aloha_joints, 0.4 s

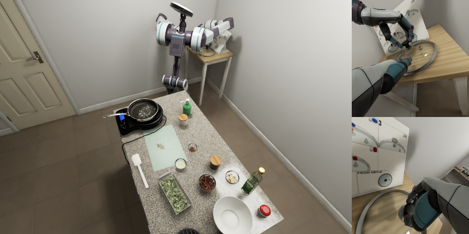R joints 121 32 -116 99 86 -104 169, 680 -198 943, 1 -1 -100, -22 -98 1, 31, tips 21 32 153, 34 82 154, 9 84 154. L joints 113 27 -122 128 27 -68 102, 529 -59 860, 3 -2 -100, -93 37 -4, 35, tips 72 -128 91, 38 -177 119, 6 -190 125. Torso joints 481. Base. Camera -1805 -561 2128, 65 21 -73, 32 -95 1
[1.977, 0.464, -2.122, 2.242, 0.470, -1.182, 1.779, 0.30, 0.072, -0.128, 0.091, 0.038, -0.177, 0.119, 0.006, -0.190, 0.125, 2.114, 0.552, -2.029, 1.736, 1.502, -1.814, 2.950, 0.26, 0.021, 0.032, 0.153, 0.034, 0.082, 0.154, 0.009, 0.084, 0.154, 0.481, 0.000, 0.000, 0.000]

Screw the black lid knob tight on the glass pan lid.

[1.986, 0.457, -2.124, 2.231, 0.512, -1.166, 1.757, 0.27, 0.072, -0.128, 0.091, 0.038, -0.172, 0.125, 0.007, -0.191, 0.124, 2.114, 0.557, -2.027, 1.739, 1.500, -1.809, 2.938, 0.28, 0.021, 0.031, 0.153, 0.034, 0.084, 0.154, 0.009, 0.085, 0.154, 0.480, 0.000, 0.000, 0.000]
